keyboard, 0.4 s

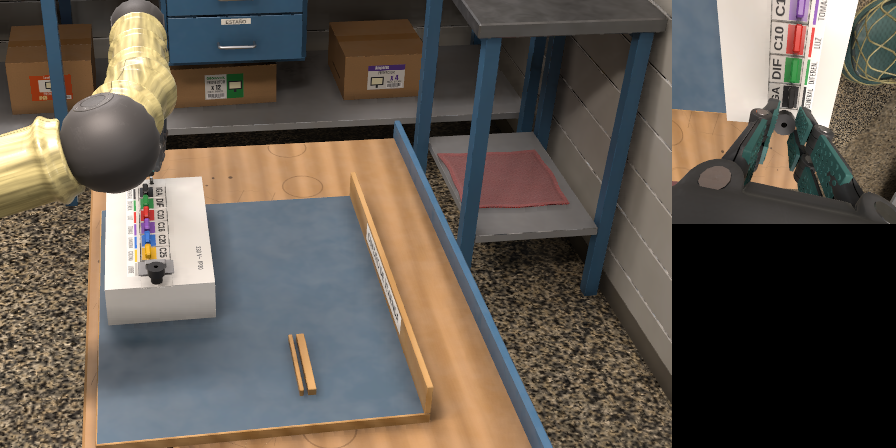R -283 899 1547, 1 100 0, -100 1 4, 22. Camera 1050, 2 55 83, 100 -4 0

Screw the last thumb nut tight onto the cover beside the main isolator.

> a1 f2 w1 q1 x9
